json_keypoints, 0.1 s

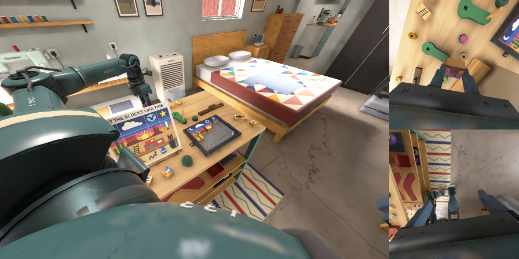R 356 -216 319, 0 0 -100, 0 -100 0, 110. L 381 614 187, 8 -2 -100, 1 -100 2, 39. Base. Head 39 44. Camera 93 52 565, 56 46 -69, 64 -77 0
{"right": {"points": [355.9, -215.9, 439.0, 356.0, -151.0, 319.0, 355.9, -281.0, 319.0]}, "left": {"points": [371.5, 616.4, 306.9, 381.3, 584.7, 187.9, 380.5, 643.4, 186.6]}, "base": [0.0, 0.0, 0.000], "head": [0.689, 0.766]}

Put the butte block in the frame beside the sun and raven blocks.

{"right": {"points": [356.1, -216.0, 438.8, 356.1, -151.0, 318.8, 356.1, -281.0, 318.8]}, "left": {"points": [425.1, 583.0, 321.7, 429.3, 563.6, 200.9, 441.3, 610.7, 203.5]}, "base": [0.2, -0.1, 0.000]}
